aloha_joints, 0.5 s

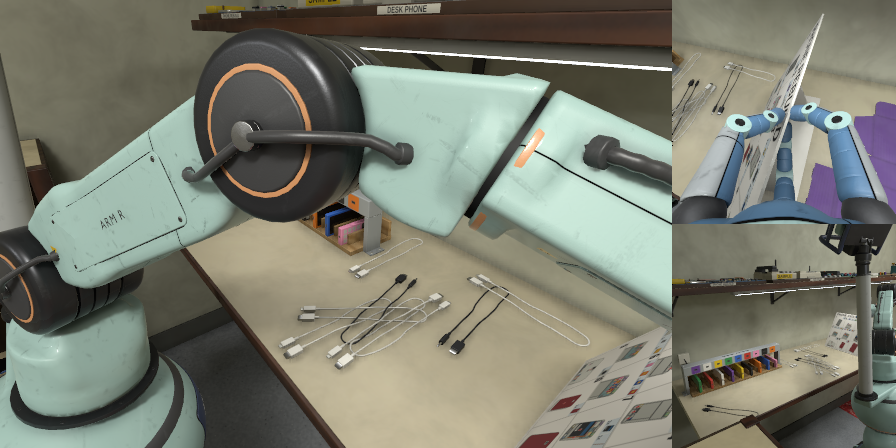R joints 66 50 58 66 80 17, 453 -513 261, 78 33 -53, 3 -87 -49, 7, tips 0 -7 146, 13 7 144, -10 7 145. Torso joints 287. Base. Camera -2 -484 536, 54 70 -46, 79 -61 1
[1.153, 0.865, 1.013, 1.152, 1.400, 0.298, 0.05, 0.000, -0.007, 0.146, 0.013, 0.007, 0.144, -0.010, 0.007, 0.145, 0.287, 0.000, 0.000, 0.000]

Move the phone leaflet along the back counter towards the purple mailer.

[1.152, 0.868, 1.015, 1.154, 1.396, 0.294, 0.10, 0.000, -0.012, 0.146, 0.017, 0.009, 0.145, -0.014, 0.009, 0.145, 0.287, 0.000, 0.000, 0.000]
